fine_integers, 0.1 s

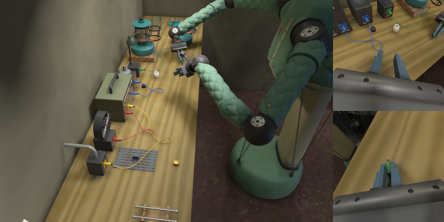R 703 -274 25, -35 70 -63, 90 44 -1, 12. L 701 134 178, 57 -53 -63, -68 -73 0, 26. Base. Camera 608 1473 1037, 9 -75 -65, -99 -12 0
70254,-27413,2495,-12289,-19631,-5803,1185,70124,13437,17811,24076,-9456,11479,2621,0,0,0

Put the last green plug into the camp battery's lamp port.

69961,-26721,6027,-12416,-19692,-5846,21,70099,13453,17846,24066,-9447,11484,2621,27,5,1
